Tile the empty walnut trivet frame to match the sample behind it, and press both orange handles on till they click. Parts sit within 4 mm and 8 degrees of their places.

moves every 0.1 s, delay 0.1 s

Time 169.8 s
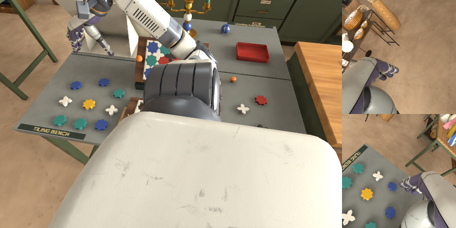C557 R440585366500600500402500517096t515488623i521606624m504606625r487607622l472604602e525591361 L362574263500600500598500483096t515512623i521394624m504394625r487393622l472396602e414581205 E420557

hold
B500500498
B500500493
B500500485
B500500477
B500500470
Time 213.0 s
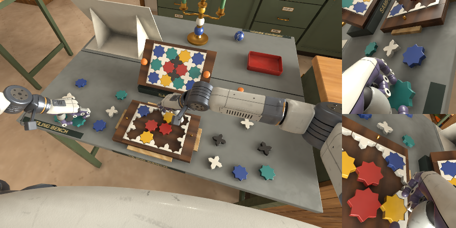C558 R503647342500600500420500560030t516516607i516577607m506544574r490541562l478540556e597586296 L406651340500600500412500452026t517481608i516426608m506456568r491460560l479460554e366557267 E508557

R531493473500498500500r500500502l500500502 L535479490500505500500m500500497r499499498l500499498
R535498470500497500500r500500502l500500502 L545488488500507500500t500486495i502514495m500500497r499499498l500499498
R536500468 L550495487500507500500t500491497i501509498
R536501468499497500500r500499501 L551499487500507499500t500492497i501508498m500499498r500499498l500499498
R535501468499497500500r500499501l501500501 L551500487500507499500
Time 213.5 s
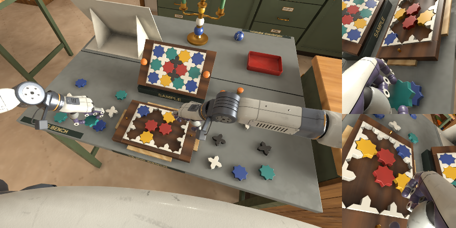C558 R519644328500600500418500558030t516516607i516578607m506544574r490541565l478539559e613582286 L427643334499600500408500461026t516481607i516425608m506456564r490459557l478459552e365555267 E508557

R535500469499497500500 L550500486500507500500t501490497i502511496r500498499e506512517
R536500469500498500500 L550500486500507500500t501488496i502512495
R536500469500498500500e529483464 L551500487500508499500t501487496i503514495
R535501468499497500500 L550500486499508500500t501485495i503516494
R535500469499497500500 L549500486500507500500t501483494i503517493
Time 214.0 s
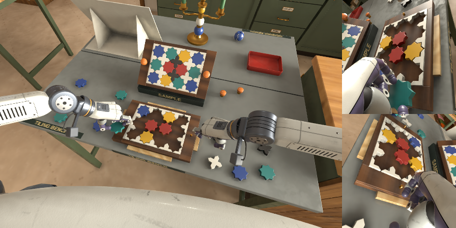C558 R538644311500600501416499554030t516516607i516578607m506544574r490540566l479539560e630576267 L453643327500600500403500474026t517481607i517425608m506455563r490457555l478458550e369563276 E508557

R535500469499497499500 L550500486500507500500t501482494i503518492
R535500469500497499500 L550500486500507500500
R535501469500497500500 L550499487500507500500
R534505470 L548501487500507499500
R529511475500498500500 L544505488500506499500
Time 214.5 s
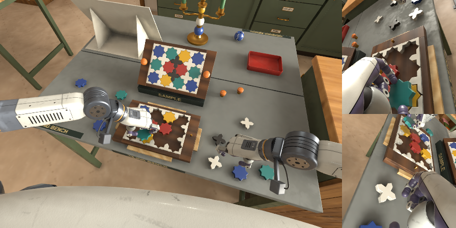C558 R557644295500600501413500549030t516516607i516578607m506544574r490540566l479539560e641565245 L479643320500600500401500487026t517481607i517425608m506455563r490457555l478458550e379575290 E508557

R521515482 L533509491500505500500
R512517490499499500500 L521512494500503500500
R505513495 L510511497
L503506499
R500501500
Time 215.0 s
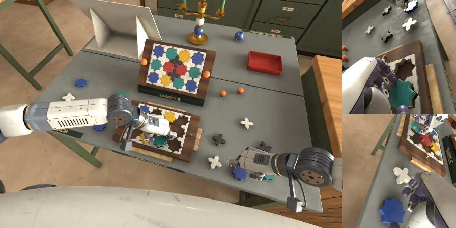C558 R565651287500600500412500547030t516516607i516578607m506544574r490540566l479539560e643561235 L492648316500600500400500493026t517481607i517425608m506455563r490457555l478458550e390585297 E508557

hold
hold
R500502501t500499500i500501501 L500500500
R500505501500499500500 L499501500500499500500
R500508500 L499503500
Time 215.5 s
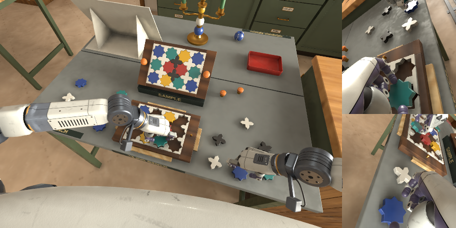C558 R565652288500600500412500547030t516516607i516578607m506544574r490540566l479539560e643562235 L492648316500600500400500492026t517481607i517425608m506455563r490457555l478458550e390585297 E508557

R500510500 L500505500500499500500
R500509500 L500506500
R500507500 L500506500
R500504500 L500504500
hold
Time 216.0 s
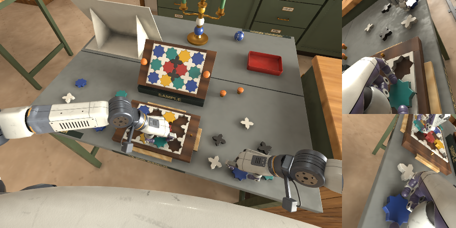C558 R565656288500600500412500547031t516515607i516578608m506544574r490540566l479539560e642564237 L492651316500600500400500491026t517481607i517425608m506455563r490457555l478458550e390586297 E508557

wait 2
Rt500505499i500495499 L500500500t501491497i501510497
Lt500500499i500501500
Lt500502500i500498500
Rt500501500i500498500 Lt499504500i500496500
Rt500506499i501494499m500500499r500500499l500500499
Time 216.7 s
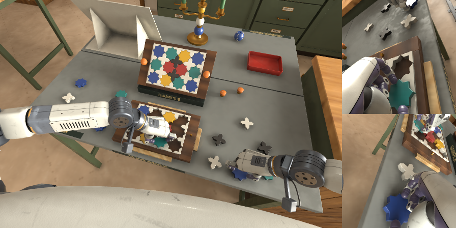C558 R565656288500600500412500547026t516519607i516575607m506544574r490540566l479539560e642564237 L492651316500600500400500491026t517481607i517425608m506455563r490457555l478458550e390587297 E508557

Rt501512497i502488496m500500497r500500497l500500497 Li499499500m500501505r500501502l500501501
Rt501518495i503483493 Lt500500499m500502507r500502506l501502505
Rm500500497r500500497 Lt500499500m500502508r500502505l500502504
R500498500t501518494i503482493m500500497r500500497l501501498 L499497500500500501500m500500506r500501507l501502506
R500494500m500500497l501501498 L498490501499499502500i500500499m500499504r500501505
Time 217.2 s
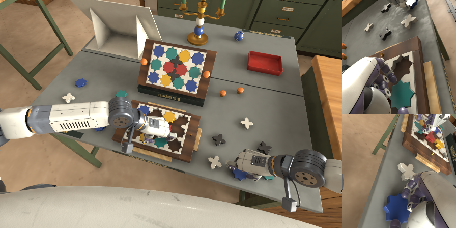C558 R565656288500600500412500547025t516519607i516575608m506544571r490540563l479539557e642564237 L492651316500600500400500491029t516484607i516423608m506457570r490459560l478460554e390587297 E508557

R498486501m500500497r500500497l501501498 L495485503497498505500r500501504l501500504e500489508
R495479503m500500497r500500497l500500498 L491483504495496508500m500500502r500500502l500500502
R489475505500501500500t501513495i503486494m500500497l500500498 L487484506494495512500r500500501
R481475508500502500500t500508497i501490497m500500497r500501497l500500498 L483486507493494515500r500500501l500500501
R473481511500502500500i501491497m500500497l500501498 L480489509493492516500
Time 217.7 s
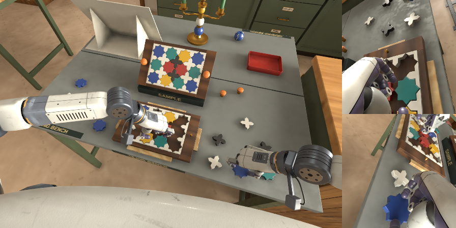C558 R562648289500600500412500547025t517519607i516575608m506544566r490540559l479540554e643562236 L488644318489599494402488486029t516484607i516423607m506457574r490460565l478461559e390582300 E508557

R468491513500503500500e493514531 L477492510494491516500
R465498514500503500500t500509497i502490497m500501498r500501499l500501499 L471495511496490515500
R465500515500503500500t500511497i502488496l500501499 L463496513498488514500
R465500515500503500500t500513496i502487495r499502499 L456498514502486509500
R465499514501503500500t500514495i502485494 L452500515506485503500
